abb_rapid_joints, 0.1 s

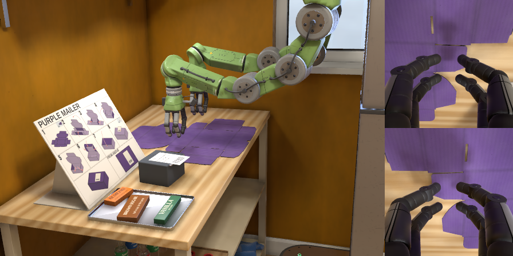R joints -3 15 52 33 136 125 49, 602 -176 73, 0 -1 -100, 0 100 -1, 23, tips 18 -19 147, 18 19 146, -18 19 147, -18 -19 147. L joints -9 25 26 56 128 137 47, 602 119 72, -1 0 -100, 0 100 0, 24, tips 19 20 147, 18 -20 146, -18 -20 147, -18 19 146. Torso joints 715. Base. Camera -41 1767 656, 31 -90 -31, -95 -32 -4
T_ROB_R: MoveAbsJ [-2.6,15.5,51.7,33.3,135.5,125.3,48.8], vmax, fine, tool0;
T_ROB_R: g_MoveTo 22.8;
T_ROB_R: Set_thumb [18.4,-19.5,146.8];
T_ROB_R: Set_index [18.4,19.3,146.4];
T_ROB_R: Set_middle [-18.4,19.3,146.7];
T_ROB_R: Set_ring [-18.4,-19.2,146.7];
T_ROB_L: MoveAbsJ [-8.7,24.8,26.2,55.9,128.2,136.7,47.2], vmax, fine, tool0;
T_ROB_L: g_MoveTo 24.1;
T_ROB_L: Set_thumb [18.5,20.2,146.5];
T_ROB_L: Set_index [18.4,-19.9,146.4];
T_ROB_L: Set_middle [-18.4,-19.5,146.7];
T_ROB_L: Set_ring [-18.4,19.3,146.4];
Set_torso [714.6];
Set_base [0.0,0.0,0.0];

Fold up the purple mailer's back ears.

T_ROB_R: MoveAbsJ [4.6,16.0,48.8,34.4,146.6,123.8,44.1], vmax, fine, tool0;
T_ROB_R: g_MoveTo 28.2;
T_ROB_R: Set_thumb [18.4,-22.4,146.8];
T_ROB_R: Set_index [18.4,21.9,146.4];
T_ROB_R: Set_middle [-18.4,22.3,146.6];
T_ROB_R: Set_ring [-18.4,-22.2,146.7];
T_ROB_L: MoveAbsJ [-1.6,24.3,23.9,58.1,140.3,134.1,44.7], vmax, fine, tool0;
T_ROB_L: g_MoveTo 27.6;
T_ROB_L: Set_thumb [18.5,21.8,146.5];
T_ROB_L: Set_index [18.4,-22.0,146.4];
T_ROB_L: Set_middle [-18.4,-21.7,146.7];
T_ROB_L: Set_ring [-18.4,22.3,146.4];
Set_base [0.2,-0.1,0.0];
